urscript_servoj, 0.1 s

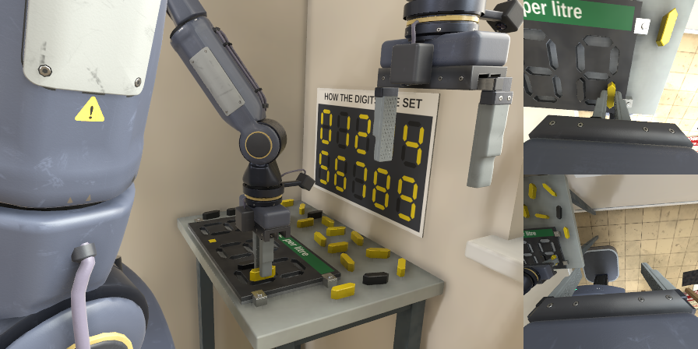R joints -24 14 -5 91 -18 83 22, 422 -170 277, 0 0 -100, 0 -100 0, 110. L joints -28 34 -11 120 -23 35 37, 369 102 37, 0 0 -100, -2 -100 0, 13. Torso joints 536. Base. Camera 102 -439 360, 42 87 -25, 90 -44 0
servoj([-0.4125, 0.2363, -0.0940, 1.5812, -0.3119, 1.4455, 0.3779]) # right
rq_move(0) # right
servoj([-0.4901, 0.5885, -0.1889, 2.0962, -0.3987, 0.6167, 0.6493]) # left
rq_move(225) # left
set_torso([0.536])
set_base([0.000, 0.000, 0.0000])

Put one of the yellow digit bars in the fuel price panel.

servoj([-0.4881, 0.6071, -0.1931, 2.0989, -0.4029, 0.5949, 0.6542]) # left
rq_move(255) # left
set_base([0.000, 0.000, -0.0006])
